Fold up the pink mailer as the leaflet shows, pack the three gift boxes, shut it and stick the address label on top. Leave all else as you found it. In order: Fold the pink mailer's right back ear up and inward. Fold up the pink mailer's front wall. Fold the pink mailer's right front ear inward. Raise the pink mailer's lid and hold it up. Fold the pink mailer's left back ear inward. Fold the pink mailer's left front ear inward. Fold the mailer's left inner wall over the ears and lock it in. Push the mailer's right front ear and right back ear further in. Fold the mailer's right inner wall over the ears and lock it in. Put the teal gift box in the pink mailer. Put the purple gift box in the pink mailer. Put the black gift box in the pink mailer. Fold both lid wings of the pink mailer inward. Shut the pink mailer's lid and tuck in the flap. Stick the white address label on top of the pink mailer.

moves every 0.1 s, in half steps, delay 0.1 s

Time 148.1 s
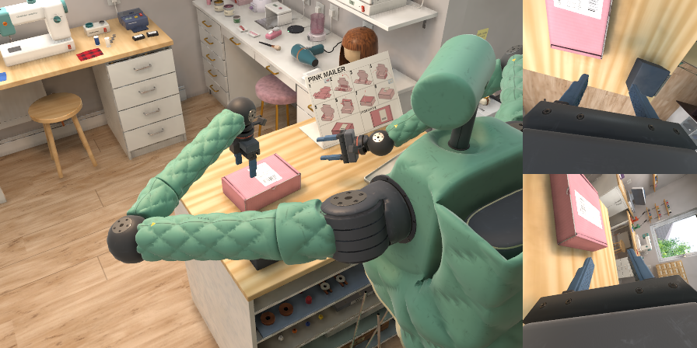C539 R541773622408527527481406528060e701697624 L477755573500600500556500417074e414723467

done
